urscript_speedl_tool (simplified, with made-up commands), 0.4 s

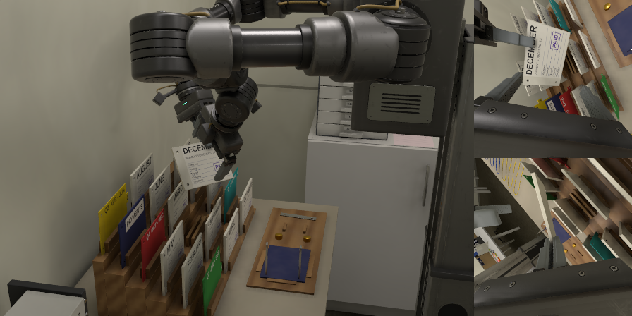R -74 532 1386, 31 83 -47, -57 56 60, 4. L -64 513 1266, -31 79 53, 43 62 -66, 110. Base. Camera 830, 0 38 92, 100 0 0

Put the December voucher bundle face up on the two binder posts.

right: speedl(in_tool([-0.012, -0.008, -0.005, 0.41, 0.19, 0.45]), a=5)
right: rq_move(254)
left: speedl(in_tool([0.027, -0.049, 0.090, 0.16, 0.09, 0.20]), a=5)
left: rq_move(0)
set_base([0.000, 0.000, 0.000])
